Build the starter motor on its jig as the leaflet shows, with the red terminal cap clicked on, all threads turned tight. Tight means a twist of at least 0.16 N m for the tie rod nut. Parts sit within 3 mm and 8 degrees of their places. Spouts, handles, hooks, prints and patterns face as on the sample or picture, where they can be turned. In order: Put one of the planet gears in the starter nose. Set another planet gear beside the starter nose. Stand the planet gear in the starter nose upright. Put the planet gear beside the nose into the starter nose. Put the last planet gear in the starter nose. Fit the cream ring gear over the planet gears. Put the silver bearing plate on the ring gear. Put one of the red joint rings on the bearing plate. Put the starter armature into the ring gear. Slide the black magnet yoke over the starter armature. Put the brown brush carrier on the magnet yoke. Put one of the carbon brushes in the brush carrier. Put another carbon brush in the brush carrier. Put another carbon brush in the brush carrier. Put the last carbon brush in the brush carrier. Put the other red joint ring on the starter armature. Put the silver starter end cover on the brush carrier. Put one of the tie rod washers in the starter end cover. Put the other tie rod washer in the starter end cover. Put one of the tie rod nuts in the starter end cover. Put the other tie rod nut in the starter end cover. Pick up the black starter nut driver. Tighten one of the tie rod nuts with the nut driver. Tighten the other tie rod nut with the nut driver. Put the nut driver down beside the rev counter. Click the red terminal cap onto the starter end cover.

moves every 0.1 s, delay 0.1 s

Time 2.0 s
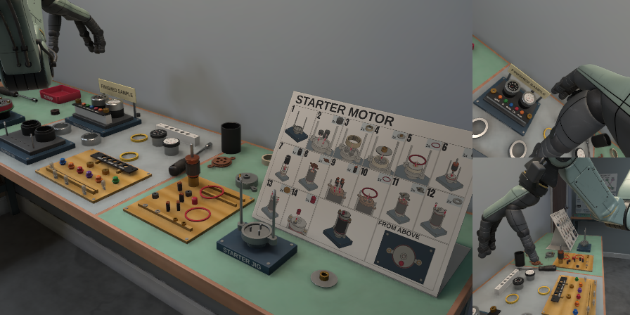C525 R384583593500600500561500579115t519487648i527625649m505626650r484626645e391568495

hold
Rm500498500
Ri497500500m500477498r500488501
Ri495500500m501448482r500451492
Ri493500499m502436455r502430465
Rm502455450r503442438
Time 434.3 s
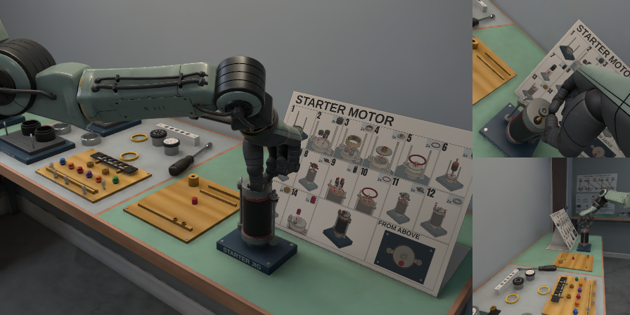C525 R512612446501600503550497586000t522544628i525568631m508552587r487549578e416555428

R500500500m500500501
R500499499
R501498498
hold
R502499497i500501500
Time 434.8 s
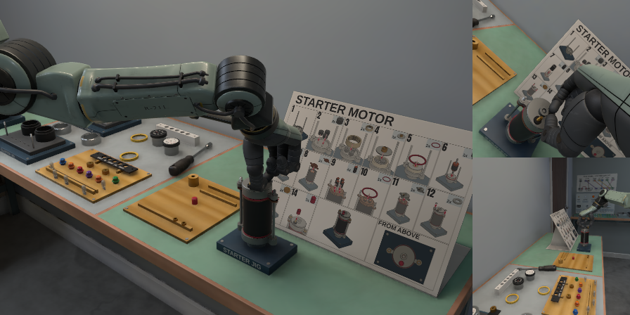C525 R512612445501600503550497586000t522544628i525568631m508552588r487549578e416555427

R502499497m500500502r500500502
hold
hold
hold
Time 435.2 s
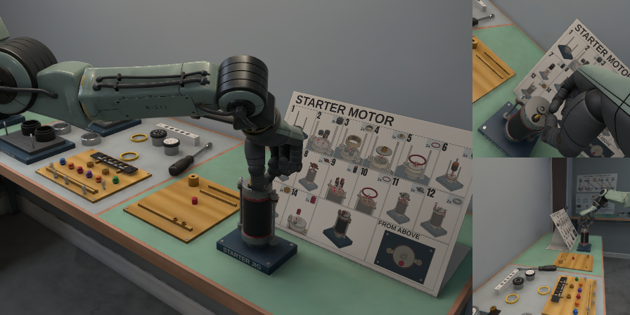C525 R513612444501600503550497586000t522544628i525569631m508552590r487549580e416554427

hold
hold
hold
hold
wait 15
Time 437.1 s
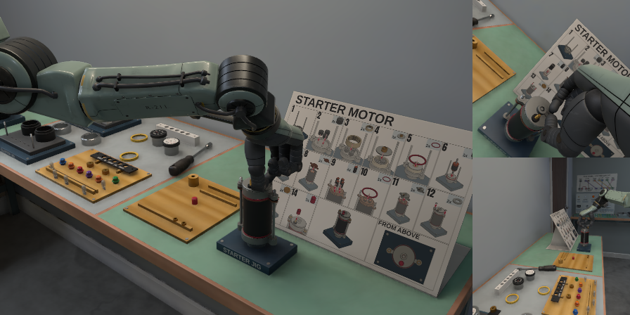C525 R513612444501600503550497586000t522544628i525569631m508552590r487549580e416554427

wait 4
Rt500499500i500501500
R499500501t500497500i499503500
R498501502
R498501503
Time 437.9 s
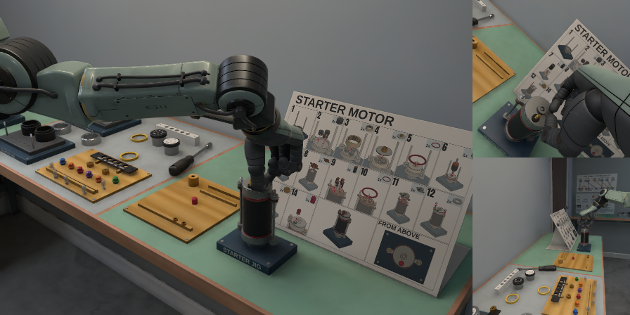C525 R513612445501600503550497586000t522543628i524570631m508552590r487549580e416554427

R499501503i500501500
R499501502
R499502501
R499502500
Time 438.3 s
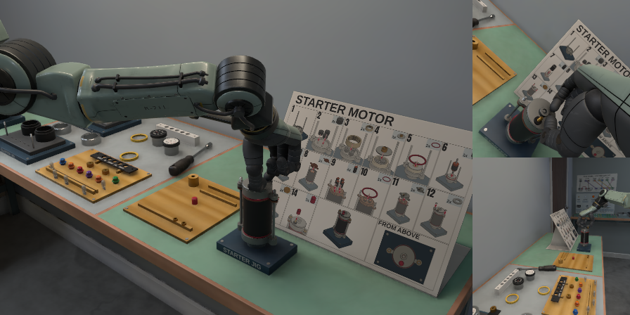C525 R512612446501600503550497586002t522541628i524572631m508552590r487549580e415555428

hold
hold
hold
hold
